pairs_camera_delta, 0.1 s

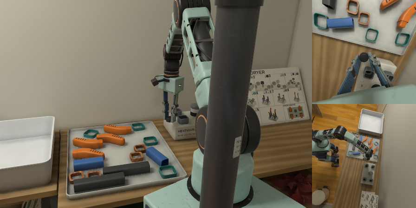R 61 53 1197, -2 94 35, -72 -26 65, 30. Base. Camera 608, 1 -94 -35

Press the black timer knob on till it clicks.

position x=+47 y=-15 z=+19 rotation rx=+0.2 ry=+0.1 rz=-0.1 grip=-30 | base forward=+0 left=+0 turn_left=+0.0
